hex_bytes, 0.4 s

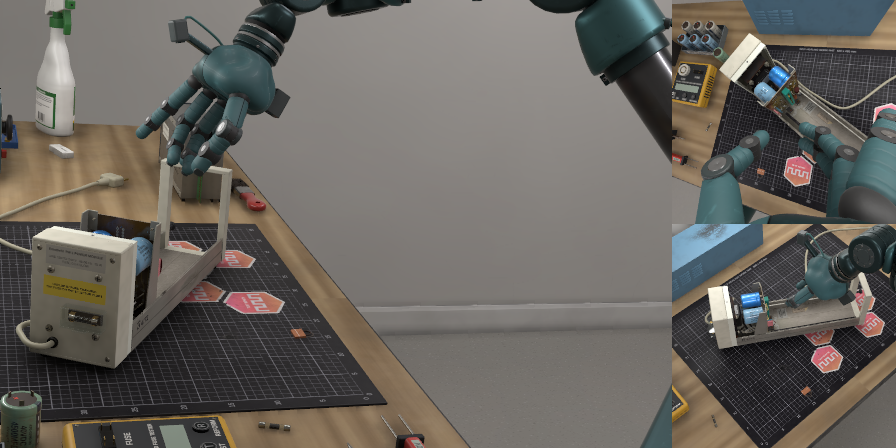R -134 323 1211, -38 83 -41, -50 19 85, 36, tips 0 -28 144, 35 102 130, 12 26 147, -12 26 147, -35 102 130. Camera 521, 3 30 95, 99 -11 0

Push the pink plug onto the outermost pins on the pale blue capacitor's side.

82B7EA7B47FE8057EAB63800800800800800800800800800800800800800800800
